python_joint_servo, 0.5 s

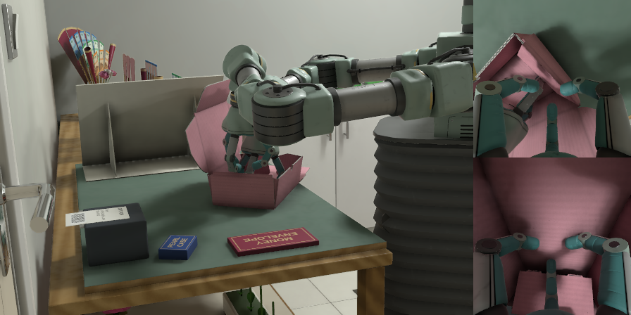R joints 86 10 -93 88 -125 89 85, 516 58 25, 11 18 -98, -85 52 0, 50, tips 0 -30 133, 27 15 133, -34 18 147. L joints 82 34 -72 102 -139 122 104, 518 143 102, 9 -8 -99, 16 98 -6, 39, tips 0 22 130, 26 -15 133, -26 -15 133. Torso joints 242. Base. Camera 90 1405 439, 32 -92 -23, -95 -32 -4
right.servo_j([1.496, 0.172, -1.624, 1.544, -2.181, 1.552, 1.479])
right.gripper.move(0.050)
right.move_thumb(0.000, -0.030, 0.133)
right.move_index(0.027, 0.015, 0.133)
right.move_middle(-0.034, 0.018, 0.147)
left.servo_j([1.425, 0.591, -1.253, 1.772, -2.430, 2.124, 1.819])
left.gripper.move(0.039)
left.move_thumb(0.000, 0.022, 0.130)
left.move_index(0.026, -0.015, 0.133)
left.move_middle(-0.026, -0.015, 0.133)
torso.move(0.242)
base.move(0.000, 0.000, 0.000)

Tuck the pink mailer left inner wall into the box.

right.servo_j([1.495, 0.130, -1.662, 1.503, -2.187, 1.573, 1.469])
right.gripper.move(0.061)
right.move_index(0.026, 0.015, 0.133)
right.move_middle(-0.046, 0.032, 0.146)
left.servo_j([1.521, 0.611, -1.376, 1.741, -2.397, 2.084, 1.466])
left.gripper.move(0.044)
left.move_thumb(0.000, 0.029, 0.133)
left.move_middle(-0.026, -0.016, 0.132)
base.move(0.000, 0.000, -0.001)
